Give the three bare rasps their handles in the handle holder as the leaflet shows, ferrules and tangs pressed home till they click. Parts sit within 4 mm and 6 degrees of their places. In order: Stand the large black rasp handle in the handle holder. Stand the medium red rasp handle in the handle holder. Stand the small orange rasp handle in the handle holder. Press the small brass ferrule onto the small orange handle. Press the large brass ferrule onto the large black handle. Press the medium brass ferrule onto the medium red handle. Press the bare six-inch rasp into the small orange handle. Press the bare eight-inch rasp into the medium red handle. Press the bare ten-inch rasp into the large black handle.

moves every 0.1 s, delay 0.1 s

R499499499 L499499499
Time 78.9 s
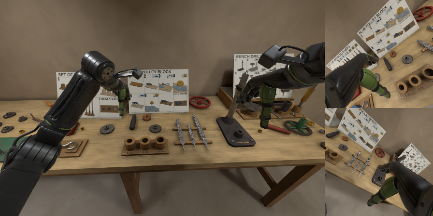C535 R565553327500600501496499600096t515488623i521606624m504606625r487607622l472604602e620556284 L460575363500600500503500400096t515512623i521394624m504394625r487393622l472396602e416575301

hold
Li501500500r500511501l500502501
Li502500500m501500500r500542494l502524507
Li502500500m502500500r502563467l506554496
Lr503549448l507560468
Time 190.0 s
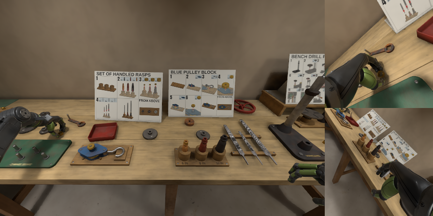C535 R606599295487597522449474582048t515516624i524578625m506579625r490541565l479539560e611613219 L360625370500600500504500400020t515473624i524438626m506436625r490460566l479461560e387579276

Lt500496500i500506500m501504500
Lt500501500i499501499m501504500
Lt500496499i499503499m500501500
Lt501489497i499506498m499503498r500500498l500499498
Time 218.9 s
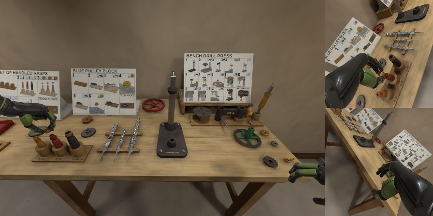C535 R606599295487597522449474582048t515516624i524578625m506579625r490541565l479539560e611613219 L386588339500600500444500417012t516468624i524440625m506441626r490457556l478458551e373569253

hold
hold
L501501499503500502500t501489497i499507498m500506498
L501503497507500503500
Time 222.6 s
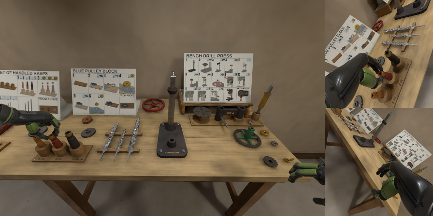C535 R606599295487597522449474582048t515516624i524578625m506579625r490541565l479539560e611613219 L386597339497600504444502417013t515469624i523440625m506442626r490457556l478458551e372570248

L500499500t501485496i499507498m500507497
hold
hold
hold
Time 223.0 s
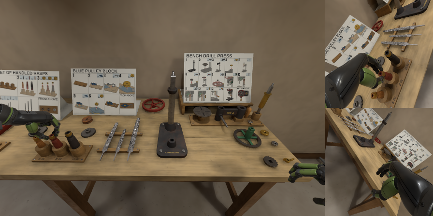C535 R606599295487597522449474582048t515516624i524578625m506579625r490541565l479539560e611613219 L386597339497600504444501417012t515469624i524440625m506442626r490457556l478458551e372569248

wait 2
Lt500493498i499504499m500504499
Lt500501500i500501500m500501500
Lt500502500i500498500m500498500
Lt500504500i500496500m500496500
Lt500507500i500491500m500489499r500501502l500501501
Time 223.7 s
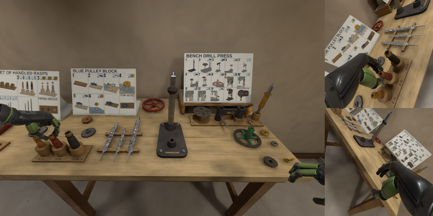C535 R606599295487597522449474582048t515516624i524578625m506579625r490541565l479539560e611613219 L386596339497600504444501417016t515471624i524439625m506440626r490457556l478458551e372570248

Lt500506500m500490499r500503503l501503503
Lt500502500m500494500r500502506l501502505
Lm500499500r500501504
Ll500500502
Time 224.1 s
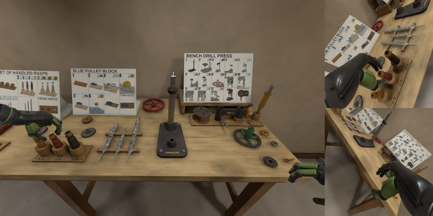C535 R606599295487597522449474582048t515516624i524578625m506579625r490541565l479539560e611613219 L386597339497600503444501417031t515476624i524431625m506430625r490460561l479461555e372570248

Lr500500502l500500502
hold
Lr500500502
Lr500500502l500500502
L501493500r500500502
L501482499r500500502
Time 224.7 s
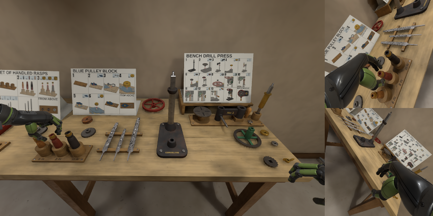C535 R606599295487597522449474582048t515516624i524578625m506579625r490541565l479539560e611613219 L386596339497600503444501417030t515476624i524431625m506430625r490460564l478461558e372569248

L506471501500503500500t500509500i500491500m500491500l501500501
L516465503499509500500
L528467507499513500500
L538473510499515500500
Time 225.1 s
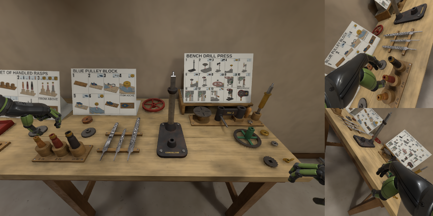C535 R606599295487597522449474582048t515516624i524578625m506579625r490541565l479539560e611613219 L393582340498600503435501424047t515484624i524422626m506422625r490460566l479461559e375569258

L544482512499517500500
L547492513499517500500
L548502513499517500500
L547511512499517499500
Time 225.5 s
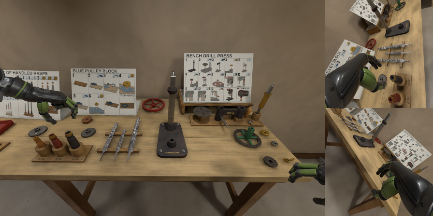C535 R606599295487597522449474582048t515516624i524578625m506579625r490541565l479539560e611613219 L413578346498600502418500443048t515485624i524422625m506422625r490460566l479461560e382571273

L545518511499517499500
L542524511499517500500
L539529511499516500500
L536534510500516499500
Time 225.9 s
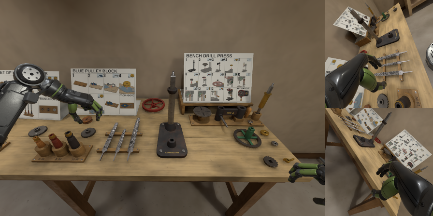C535 R606599295487597522449474582048t515516624i524578625m506579625r490541565l479539560e611613219 L431588351499600501406499466048t515485624i524422625m506422625r490460566l479461560e392576284

L531536508500516499500
L525537506499516500500
L519534504500514500500e515510509
L513528503500510500500e510507505
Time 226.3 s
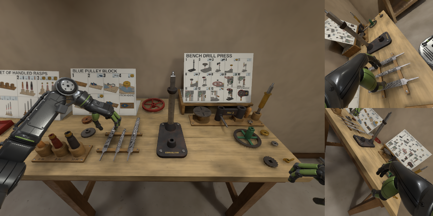C535 R606599295487597522449474582048t515516624i524578625m506579625r490541565l479539560e611613219 L442603354500600500401500487048t515485624i524422625m506422625r490460566l479461560e400581289

L507517502500506499500
L502507500500503499500
hold
hold
